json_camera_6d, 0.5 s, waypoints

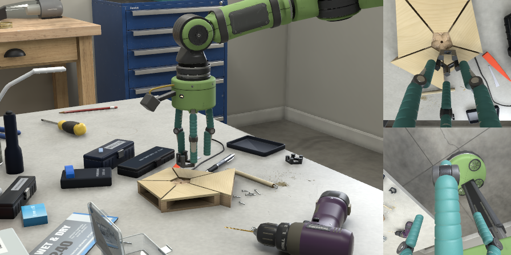R 539 -273 1337, 1 96 28, 87 -15 47, 102. L 5 47 1118, 1 96 28, -85 -14 51, 43. Camera 1192, -1 -96 -28
{"right": {"position": [0.539, -0.273, 1.337], "rotation": [-0.495, -0.240, 0.835, 0.869, -0.146, 0.473], "gripper": 0.102}, "left": {"position": [0.005, 0.047, 1.118], "rotation": [-0.527, 0.245, -0.814, -0.850, -0.140, 0.508], "gripper": 0.043}}

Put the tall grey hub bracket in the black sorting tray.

{"right": {"position": [0.610, -0.285, 1.376], "rotation": [-0.496, -0.237, 0.835, 0.868, -0.147, 0.473], "gripper": 0.102}, "left": {"position": [0.068, 0.010, 1.206], "rotation": [-0.799, 0.180, -0.573, -0.601, -0.220, 0.769], "gripper": 0.041}}
